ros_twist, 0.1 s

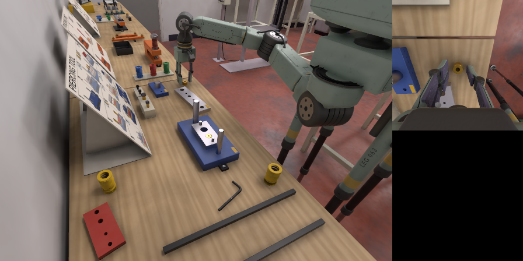R 448 -543 30, 0 -1 -100, -100 0 0, 40. Base. Camera 792 313 477, -33 -69 -64, -91 41 3

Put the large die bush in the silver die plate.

twist: {linear: {x: 0.000, y: 0.000, z: 0.000}, angular: {x: 0.00, y: 0.00, z: 0.00}}
gripper: {position: 0.040}
cmd_vel: {linear: {x: 0.000, y: 0.000}, angular: {z: 0.00}}
